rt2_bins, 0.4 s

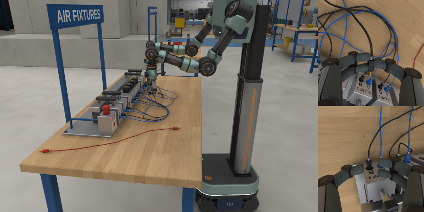R 557 -304 89, 4 23 -97, 18 95 24, 23, tips 0 -21 129, 12 20 130, -12 20 131. L 540 219 120, 0 0 -100, -29 96 0, 5, tips 0 12 129, 12 -9 130, -12 -11 130. Base. Camera 534 1594 584, -2 -93 -37, -100 3 -1

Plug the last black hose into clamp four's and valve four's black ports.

0 127 128 129 128 128 128 208 128 128 128 128 128 128 128 128 128 128 128 128 128 128 128 255 128 128 128 128 128 128 128 128 128 128 128 128
